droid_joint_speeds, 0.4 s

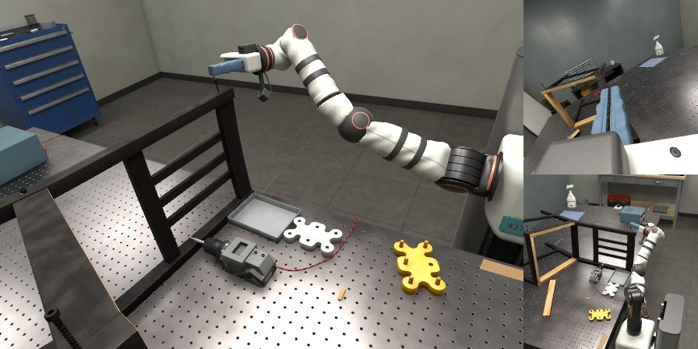R joints 138 63 44 26 -89 -37, 252 -707 381, 93 -37 7, -35 -92 -15, 3. Torso joints 509. Camera 876 -182 627, -68 -47 -56, -51 86 -10

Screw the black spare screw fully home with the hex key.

[-0.23, 0.07, 0.18, 0.16, 0.00, 0.13, 1.00, 0.000]
